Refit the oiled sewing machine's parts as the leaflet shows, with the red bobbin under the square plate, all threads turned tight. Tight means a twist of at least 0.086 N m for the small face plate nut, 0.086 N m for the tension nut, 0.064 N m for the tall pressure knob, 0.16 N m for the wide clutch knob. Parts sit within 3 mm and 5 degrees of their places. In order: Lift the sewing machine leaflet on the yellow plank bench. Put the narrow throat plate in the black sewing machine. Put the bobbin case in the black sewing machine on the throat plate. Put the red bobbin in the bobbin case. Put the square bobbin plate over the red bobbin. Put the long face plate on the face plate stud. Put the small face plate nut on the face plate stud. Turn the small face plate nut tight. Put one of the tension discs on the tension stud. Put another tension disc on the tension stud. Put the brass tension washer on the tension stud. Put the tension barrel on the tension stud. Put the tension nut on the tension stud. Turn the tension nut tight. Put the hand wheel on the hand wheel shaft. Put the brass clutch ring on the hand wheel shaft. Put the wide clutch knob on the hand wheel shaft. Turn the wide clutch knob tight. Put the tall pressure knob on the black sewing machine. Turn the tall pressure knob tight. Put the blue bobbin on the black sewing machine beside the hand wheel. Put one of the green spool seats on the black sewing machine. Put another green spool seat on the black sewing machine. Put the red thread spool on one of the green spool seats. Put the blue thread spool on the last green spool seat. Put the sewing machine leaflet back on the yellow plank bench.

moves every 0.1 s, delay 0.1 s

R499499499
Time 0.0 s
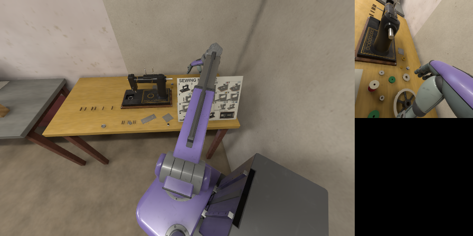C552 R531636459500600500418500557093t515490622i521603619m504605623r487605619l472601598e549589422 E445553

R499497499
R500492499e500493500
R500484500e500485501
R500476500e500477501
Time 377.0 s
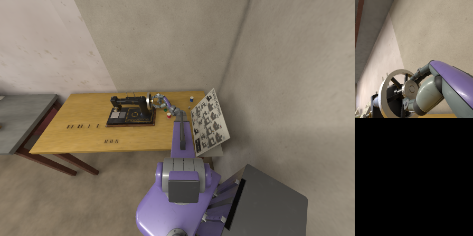C552 R458671422400506504499432573042t515519622i524575623m507577623r492531578l482532570e508677381 E445552

R499499500479500500500t500506499i499491499m500496499r500500499l501500500
R499499500463499499500t501519495i498484498m499488498r500499496l501500497
R499499500447499498500t503529490i498480496m499484495l502499496
R499499500438500497500t503525492i498482496m500487496r500499496
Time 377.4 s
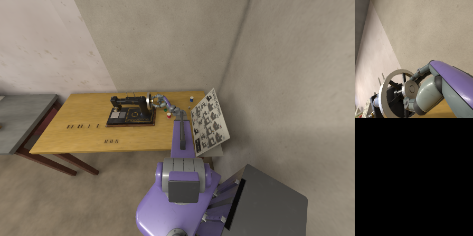C552 R458671422400507501498455589039t515520622i524574623m506575623r492531577l482532569e508671376 E445552

R499500500437500497500t502519494i498485497m500490497r500499496l502499496
R500500500437500497500t502515496i498487498m500492498r500499496l501499496
R500500500436500497500t501513497i498488499m500493499r500499496l501499496
R499500500436500497500t501512498i498489499m500494499r500499496l501500496
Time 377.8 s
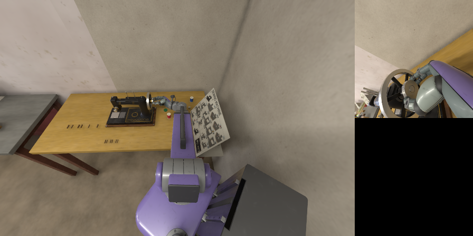C553 R458671422400507494497537593038t515521622i525573623m506575623r492530573l483531564e508652374 E445552

R499500501436499497500t501510498m500495499r500499496l501500497
R499500500436499497500t501508498i498491498m500496499r500499496l500500497
R499500500436499497500t501506499i498493499m500498500r500500496
R499500500436499498500t501504499i498494499l500501500
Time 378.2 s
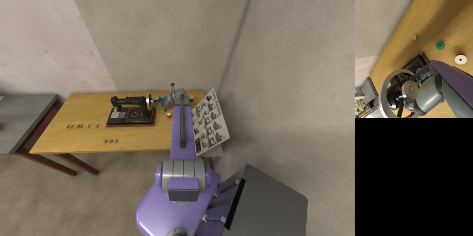C553 R458671422401502490499595531039t515520622i525573624m506574623r492528568l484530559e508640390 E445552

R500500500438499498500t501509498i498493499m500497499l500501502
R500500499447499499500t502512497i498491498m500495498r500501498l501501501
R500500499460498500500t502514497i498490498m500494498l501500500
R500499500477498501500t502516496i498489498m500494498r500500497l501500499
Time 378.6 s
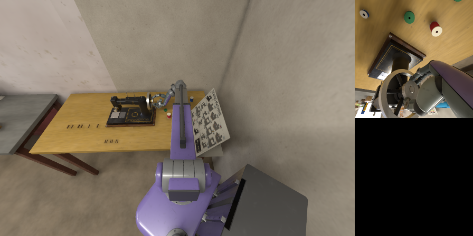C553 R458671422400497491501588452039t515519622i524573623m506574623r492529567l483531559e507642412 E445552

R500499500t502519495i498488498m500493498
Rt502518495r499500497
R500499499500500500500t503516496
hold
hold
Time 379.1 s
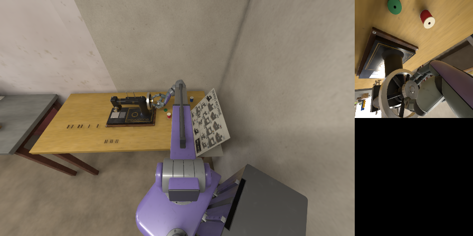C553 R458671422401494491502576435038t515520622i524573623m506574622r492529565l483531557e507646417 E445552

Rt501508498i499494499m500497499r500500499l501500500
R500499500502500501500t499500500i500499500m500501500r501500500l501500500
R500499500508500501500i500501500r500500501l500500501
R500499500516500501500t500499500r499500500l500500501
R500499499531501501500i500501500m500501500
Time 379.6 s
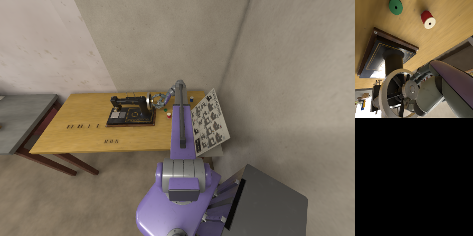C553 R458671423401494491501579438041t515519622i524575623m506576623r493529565l483531557e507645417 E445552

R500498499545501501500t500499500r500500499
R500498499555501501500t500496500i500504500m500504500
R500498499556500501500t499496500m500503500
R501498498557501502500t500498500i500503500r500500502l500500502
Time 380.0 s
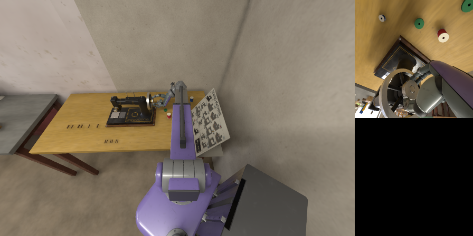C553 R458671423401498489499599488045t515517622i524576623m506578623r492529565l483531557e507640403 E445552

R501498498556501502500i500502500r500500503l500501505
R500498498557501502500r499502509l500500505
R500499499557501502500l500501509
R500499498556502502500r499502506l500501505
